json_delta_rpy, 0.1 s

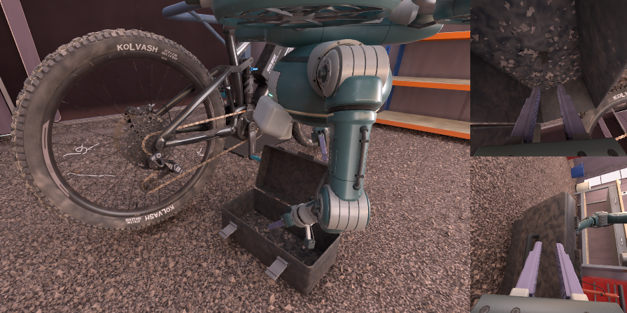R -111 -231 296, 10 92 -39, 33 33 88, 24. L 94 -32 104, 43 -53 -73, 86 48 15, 30. Camera 197 624 675, 6 -91 -41, -100 -6 -1

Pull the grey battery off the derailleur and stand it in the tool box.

{"left": {"position": {"x": -6.8, "y": 8.1, "z": 19.2}}}
